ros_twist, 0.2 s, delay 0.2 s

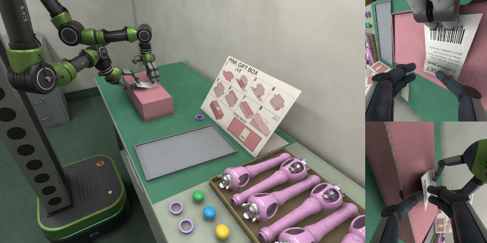R 427 -26 128, 86 -4 -51, 51 -3 86, 6, tips 0 -13 145, 12 10 145, -12 11 146. L 522 -44 128, 0 -57 -82, 0 82 -57, 38, tips 0 28 145, 12 -28 147, -12 -28 147. Base. Camera 137 -1061 628, 39 71 -58, 87 -48 0

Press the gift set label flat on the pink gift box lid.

right_twist: {linear: {x: -0.005, y: -0.001, z: 0.000}, angular: {x: 0.00, y: 0.00, z: 0.00}}
right_gripper: {position: 0.000}
right_thumb: {thumb_x: 0.000, thumb_y: 0.006, thumb_z: -0.003}
right_index: {index_x: 0.000, index_y: 0.000, index_z: 0.000}
right_middle: {middle_x: 0.000, middle_y: 0.000, middle_z: 0.000}
left_twist: {linear: {x: 0.000, y: 0.000, z: 0.000}, angular: {x: 0.00, y: 0.00, z: 0.00}}
left_gripper: {position: 0.066}
left_thumb: {thumb_x: 0.000, thumb_y: 0.000, thumb_z: 0.000}
left_index: {index_x: 0.000, index_y: 0.000, index_z: 0.000}
left_middle: {middle_x: 0.000, middle_y: 0.000, middle_z: 0.000}
cmd_vel: {linear: {x: 0.000, y: 0.000}, angular: {z: 0.00}}
